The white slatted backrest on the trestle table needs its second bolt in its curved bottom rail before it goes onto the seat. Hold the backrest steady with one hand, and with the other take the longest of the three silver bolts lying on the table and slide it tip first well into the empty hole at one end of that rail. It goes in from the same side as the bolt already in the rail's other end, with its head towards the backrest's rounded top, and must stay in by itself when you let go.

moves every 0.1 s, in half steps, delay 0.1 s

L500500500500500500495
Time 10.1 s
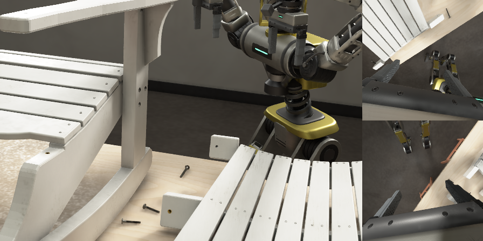C523 R521613695500600500544500410110e523572766 L571614631500600500456500590110e639581643

R502506498498506496500 L504506498500502506500
R501516492491514493500 L510516495499504516481
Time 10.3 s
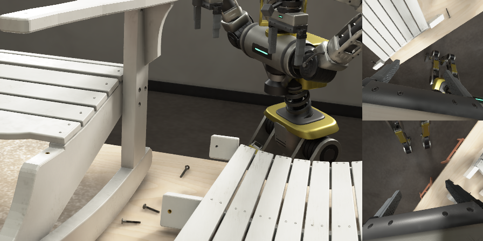C523 R521613695500600500544499410110e523572766 L571614631500600500456500590105e639581643

R503528486485526485500 L516528497500508530500
R507538484480538477496 L518540499501514540481
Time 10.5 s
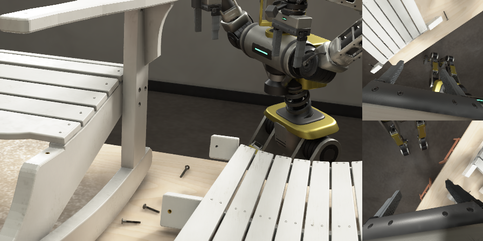C523 R521615694504600495538494408110e522572767 L573616631492600500458497591091e643584641

R511544479478546471500 L510544501501522544500
R511548477478550467500e474512536 L500542506499526542500e554612474
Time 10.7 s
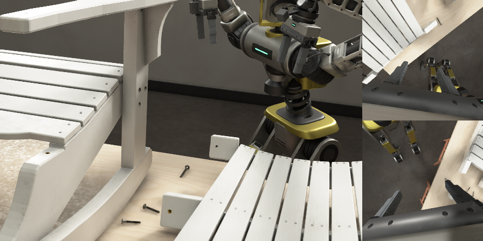C523 R522620692512598486521484404106e519573770 L575621631476597501465490593072e651595637

R509548477480552465497e476512538 L489538511499532540480e544592493
R511546479479552461500e472516538 L481536515498540538500e534582498
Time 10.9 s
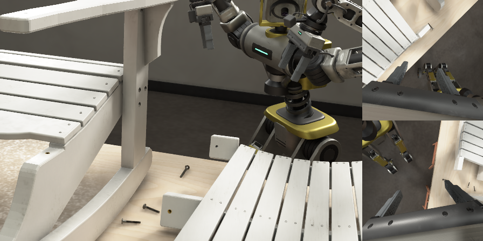C523 R523625689521595476500475403103e516575774 L574625631461592505477485596057e657608633

R511546477479552459497e470520538 L467540518498548538481e522572497
R509546477481552457500e470524534 L455544521498556536500e510556495
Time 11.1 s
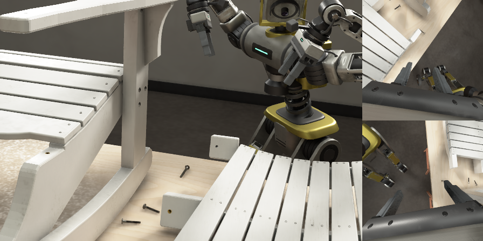C523 R524630687528589464477469408100e513576778 L571629633449585512495484599037e661617633

R509542479483550453500e470528530 L448546525496562532500
R509540481485548451500 L440548528492564529500
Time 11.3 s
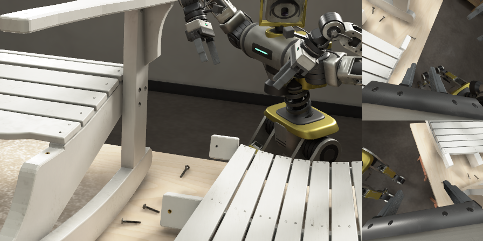C523 R525635685534581452455469416100e510579782 L566634636442578523519486597033e662623632

R507538482487546451500 L430550533485566521500
R503538484489546449500 L422552539479566515500
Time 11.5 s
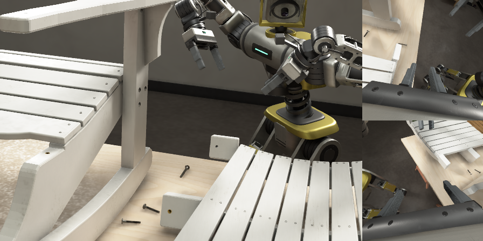C523 R526639683539571441435475428100e507582785 L559639639441573535543492590033e659627629

R501538488491544448500 L419556541472564508500
R499538492493544446500 L419558543464560502500
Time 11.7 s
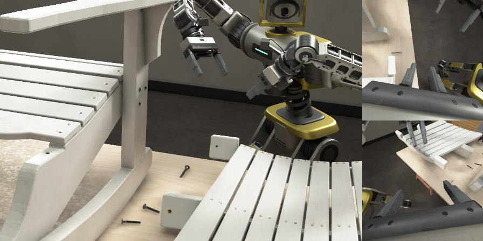C523 R527644681541561432420487441100e502587787 L551645644448574542564502577033e650629621

R498538494494542444500 L418556539456556499500
R496538498496540444500 L420554535451550493500e331536461
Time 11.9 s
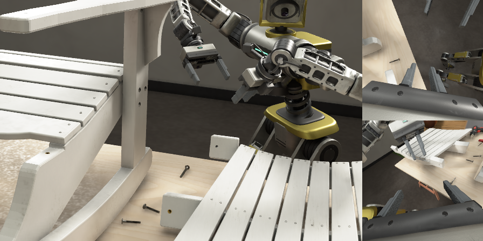C523 R527648680540551424411503455100e498593789 L542652648457580542580512559033e635634613

R494538502498538442500 L424554529445544490500
R492538505500534440500 L429552521441540490500
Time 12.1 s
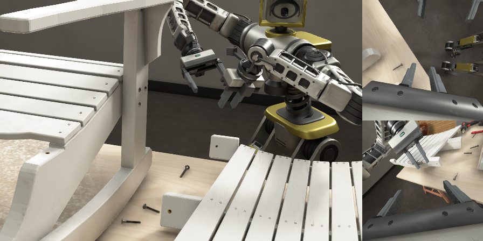C523 R526652680538541417408523469100e493601791 L533658652467588533590519540033e617638609

R489538509502530438500 L432554508441538490500
R487538513504528436500 L438556496439536488500
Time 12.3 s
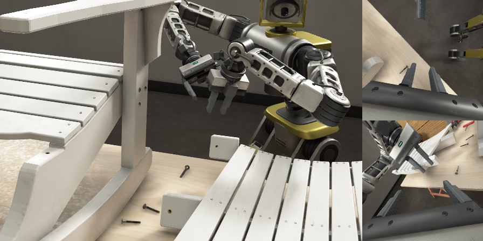C523 R525656681536533413412544480100e489612794 L526663654474595517595522522033e600640609

R487538517506524435500 L443556480439534488500
R485540521506520433500 L448556463439534488500e429486525
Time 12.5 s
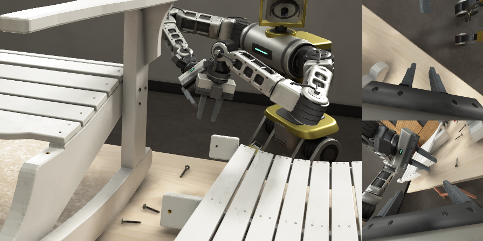C523 R524660683534526410424564490100e487624798 L519670653480598498598520504033e587640612

R486538525504516434500 L456554447439534488500e453476519
R484538529504512432500 L464548434443532488500
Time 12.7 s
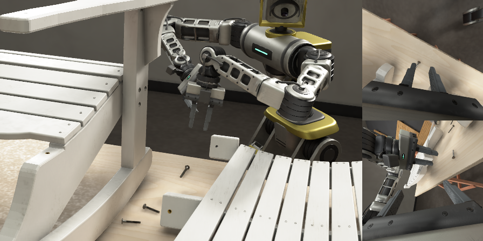C523 R522665685533519408442581496100e487636803 L514676648483596479598515487033e579639614

R484536531504508434500 L472536438453526491500
R484534529502506438500 L481524453467518492500
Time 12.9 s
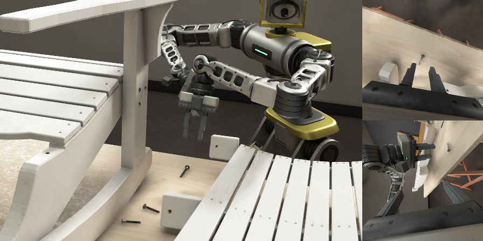C523 R520669688533512406465594499100e490646808 L510681641484591461596506473033e575637616

R486528525501504450500e522536527 L492512472482510495500
R489520519500502464500 L497504488492504499500
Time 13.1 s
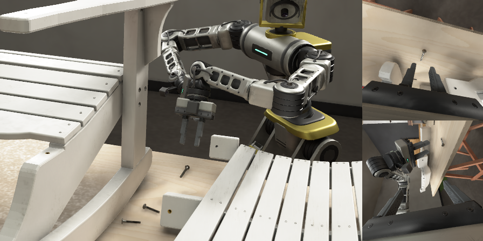C523 R519672691533505406486599500100e493652813 L508683637484587453595500468033e573638617

R493512512501502478500
L500502500
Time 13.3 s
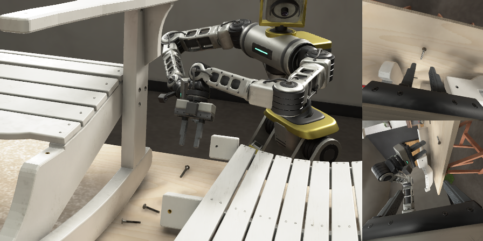C523 R518674693533501406498600500100e495655815 L508683636483586451594499466033e573637617

hold
hold
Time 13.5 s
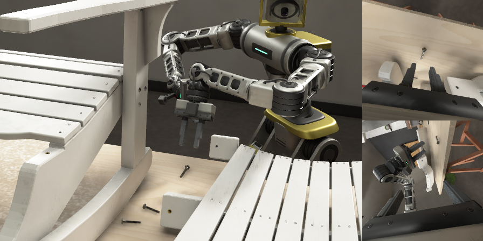C523 R517674694532500405500600500100e495655815 L508683636483586452594500466033e573637617

hold
L498512496
L495528492500502500500
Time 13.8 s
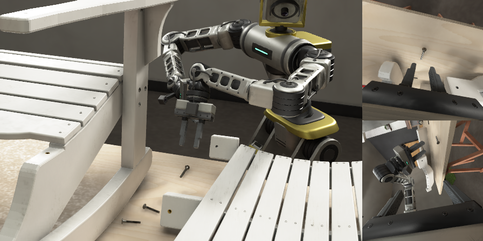C523 R517674694533500405500600500100e495655815 L508683636483586452594500467033e573637617

L493544486
L493554484500502500500
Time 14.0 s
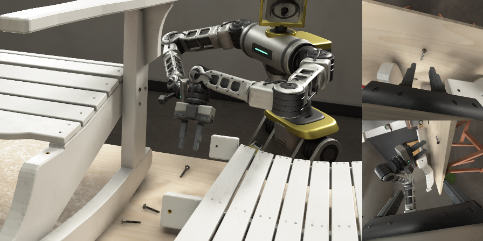C523 R517674694533500405500600500100e495655815 L507686635483586452594500466033e573638617

L493554486
L495548488
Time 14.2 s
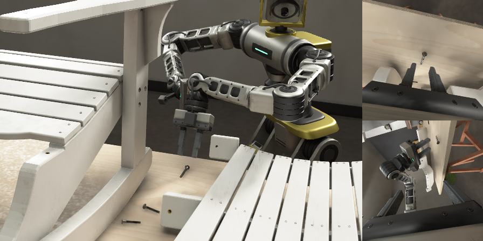C523 R517674694533500405500600500100e495655815 L507691634483586452594500466033e574641617

L495534490
L498524494
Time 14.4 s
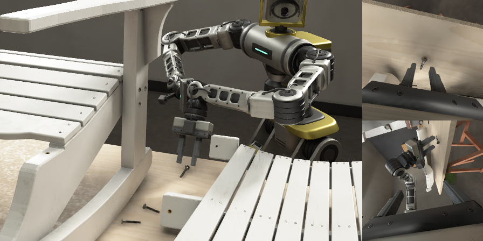C523 R517674694533500405500600500100e495655815 L506697632483586452594500465033e574643617

L498516498
L500512500
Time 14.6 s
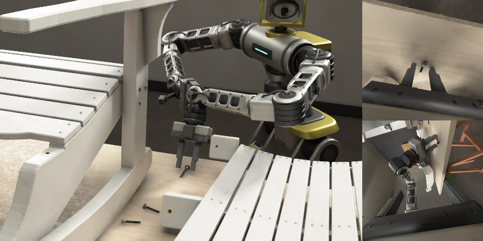C523 R517674694533500405500600500100e495655815 L506700631482586452594500465033e574645617

L500506500
hold
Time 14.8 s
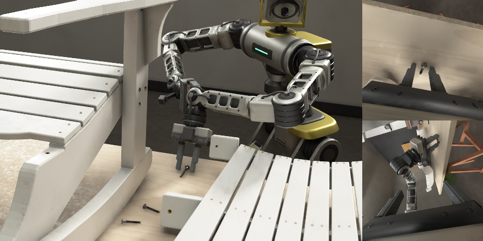C523 R517674694533500405500600500100e495655815 L506700631482586452594500465033e574645617

L500506500502500500467
hold
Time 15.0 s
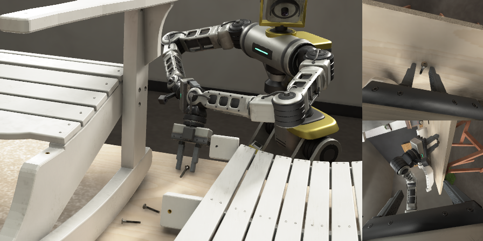C523 R517674694533500405500600500100e495655815 L506700631482586452594500465033e574645617

hold
hold
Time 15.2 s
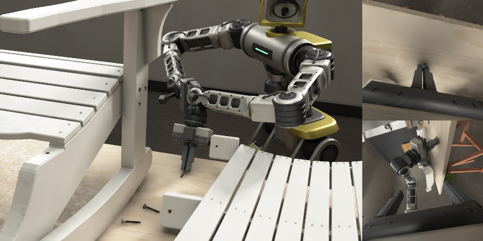C523 R518674694533500405500600500100e495655815 L506700631482586452594500465004e575645617

hold
hold
L498486504502500500500
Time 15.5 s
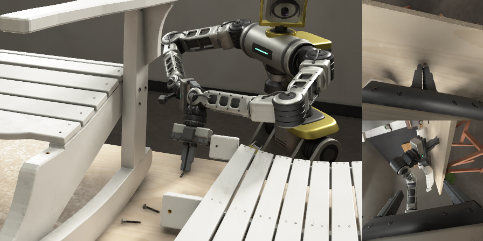C523 R517674694533500405500600500100e495655815 L506700631482586452594500465005e575645617

L501464510508496499500
L507440522524488500500
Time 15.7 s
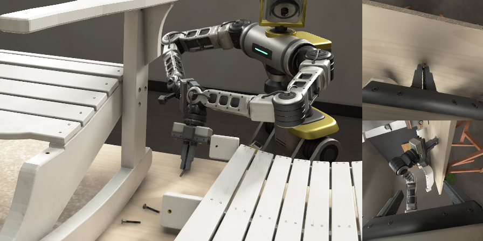C523 R517674694533500405500600500100e495655815 L505699632482587453594501466005e574645617

L516430533542482501500
L524430536554474501500
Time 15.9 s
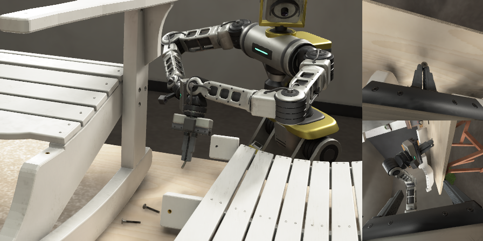C523 R517674694533500405500600500100e495655815 L507692635484591462596505471005e575643616

L529434538560470500500e535484484
L528440534562466498500e533486486
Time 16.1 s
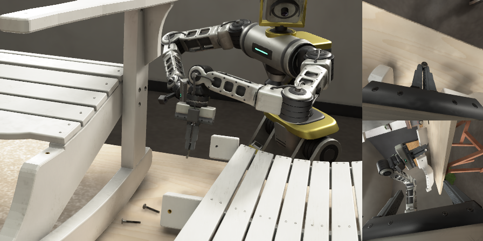C523 R517674694533500405500600500100e495655815 L510684639487597481598510483005e578641615

L526442526560462496500
R502500494502500500500 L523444521558456492500
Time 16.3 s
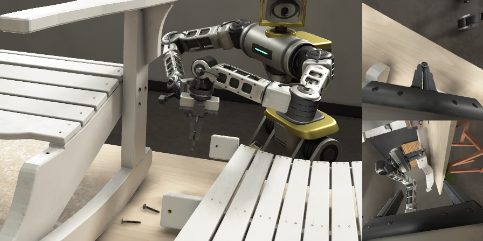C523 R517674694533500405500600500100e495655815 L513678642489599502599511498005e582639613

R505500486504500500500 L521446515553454489500
R507500478508500501500 L519450509549452485500
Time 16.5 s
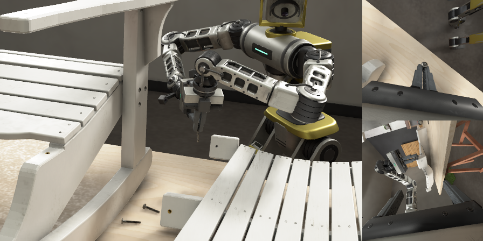C523 R518674693533501405500600501100e495655815 L515671644490597521598506517005e586639612

R506498474510500501500 L514452503547448483500
R508496465512500503500 L512454493543446479500
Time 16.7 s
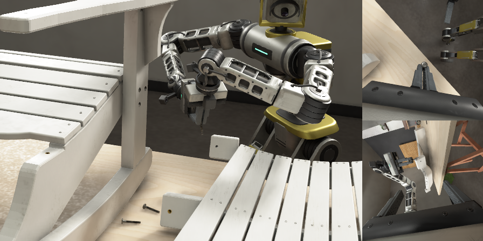C523 R518674690533505406499600505100e493655812 L517666645491593537594496535005e588639611

R509498457514502503500 L509458485538446475500
R511498447514504503500 L505462478534444474500
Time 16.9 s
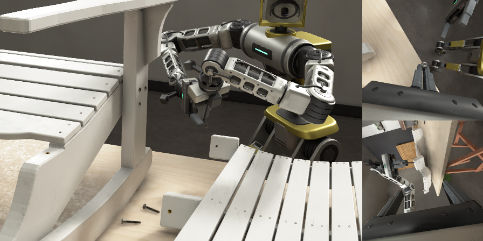C523 R519674686533509406498600509100e491653809 L518661644489587549584482552005e591639610

R512496443514506503500 L502468472530442472500e522488495
R514494441514506503500 L500472464526442470500
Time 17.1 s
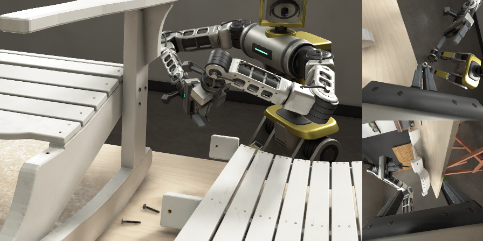C523 R520674680531515406497599514100e489651803 L518657641487581556568466565005e593639610

R516494441512508503500 L497474458524442470500
R516496441510510503500 L495480452522440469500
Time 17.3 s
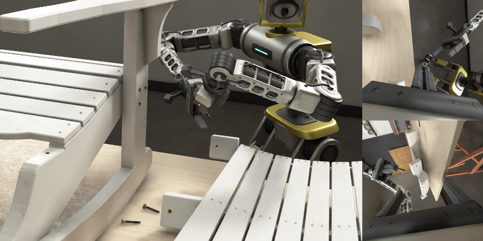C523 R522673674528520406497598520100e487650795 L518654637483578561549453574005e595637609

R516498443506512504500 L493484448518440469500
R516498441502512502500 L491488447516440467500
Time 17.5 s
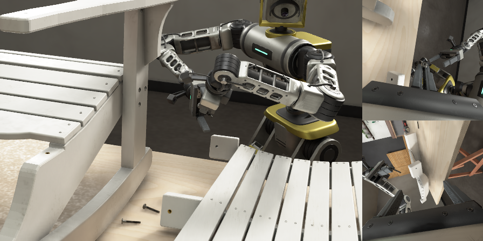C523 R524673667524523406496597523100e486651788 L518652632478575562525442578005e596636609

R514498441500512502500 L488494445514438467500
R516498441496510500500 L490500443512438465500
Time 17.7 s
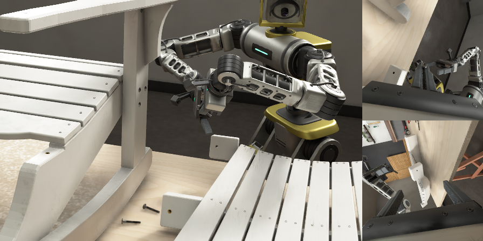C523 R526672661520524405497597524100e487654781 L516651626473574561500436577005e597635609

R516498441492510501500 L492504440510438465500
R516500441490510501500 L496512442506438466500e506486500
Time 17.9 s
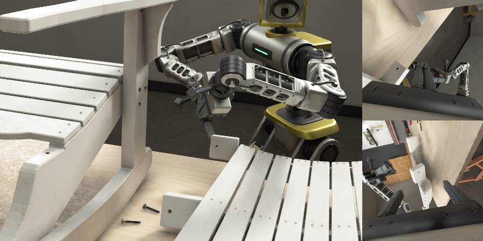C523 R527672654517523404497597522100e488658775 L516651620469576558474435571005e597635609

R516502441488508499500 L500518444504440464500e502486500
R516506441484506499500 L507524447502440462500e502486500
